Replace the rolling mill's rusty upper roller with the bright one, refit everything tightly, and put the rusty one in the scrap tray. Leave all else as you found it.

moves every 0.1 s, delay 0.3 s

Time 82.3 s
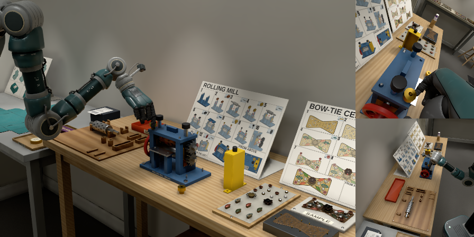C517 R475621633514598514570500429025t514521624i513578626m506543574r490541566l479539559e393610596

R508500503i501487499
R514500492i501487499
R518499482
R513499480i499500500
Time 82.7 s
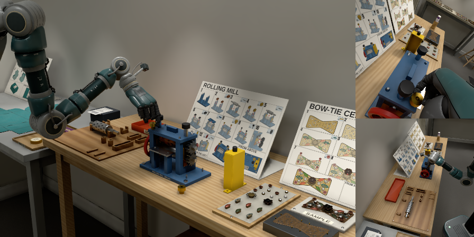C517 R478621636515598514571499429025t514521624i516579626m506543574r490541566l479539559e395610598

R504499483i499505500
R496499489t500501500i499506500
R493499492t497505500
R493499491t495507500
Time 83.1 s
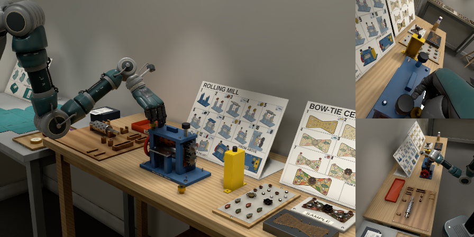C517 R485621631514598514571500430021t515519624i516567625m506543574r490541566l479539559e398610596

R496499489t495508499
R499500489t494511499
R501500488t494514498
R498500485t495517498e499500489
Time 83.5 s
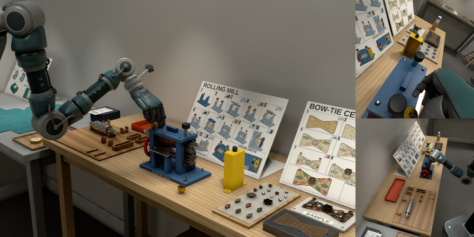C517 R483621629514598515571500430029t519514625i515573625m506543574r490541566l479539559e396610594

R493500484t499519498e495501487
R486499495t503515498e490501494
R480500509t503500500
R486499518t503493501
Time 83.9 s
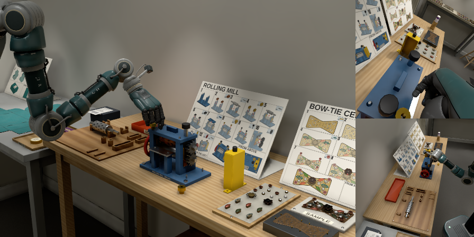C517 R482621624514598514571500430028t510515624i515573625m506543574r490541566l479539559e396610591

R497499518
R506499515t501495501
R509500511
R506500506
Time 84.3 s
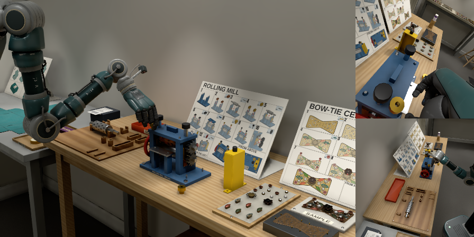C517 R477621626515598514571500430018t514525623i515573625m506543574r490541566l479539559e391611591

hold
hold
hold
hold
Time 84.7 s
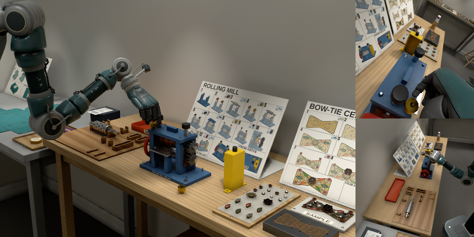C517 R480621631514598514571500430023t514520624i515573625m506543574r490541566l479539559e395610595

hold
R509499499
R517499498
R513499494
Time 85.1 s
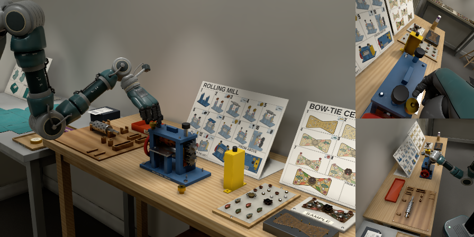C517 R480621631514598514571500430023t514520624i515573625m506543574r490541566l479539559e395610595

R503500490
R496499489
R493499491t499505499
R493499491t496507499e498501492
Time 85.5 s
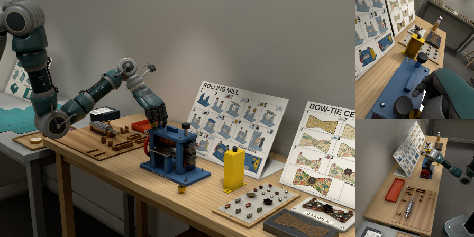C517 R485621631514598514571500430026t515517625i515573625m506543574r490541566l479539559e398610596

R495499490t494509499
R498499488t493510499
R500500487t492513498
R497500484t493517498
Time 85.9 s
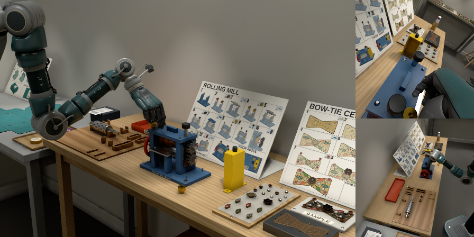C517 R483621628514598514571500430030t520513625i515573625m506543574r490541566l479539559e397610594

R493500483t496520498
R486499495t502517498
R479499510t503500500
R479499516t503493501
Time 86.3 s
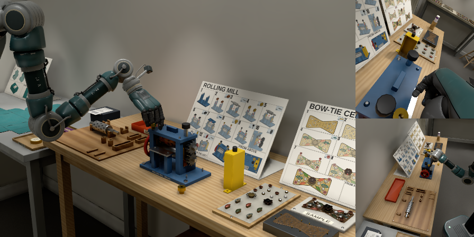C517 R482621623514598514571500430023t510520624i515573625m506543574r490541566l479539559e395610591

R483499515t503492501
R486500515
R489500515e499500507
R498499514
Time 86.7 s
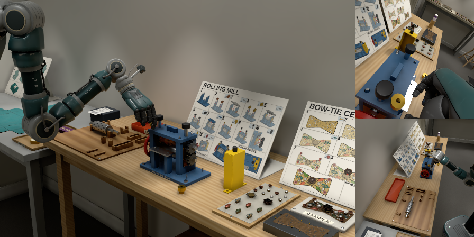C517 R475621627515598514571500430019t514524624i515573625m506543574r490541566l479539559e390611591

R507499512
R509500506
R509499504
R510500505i501499501
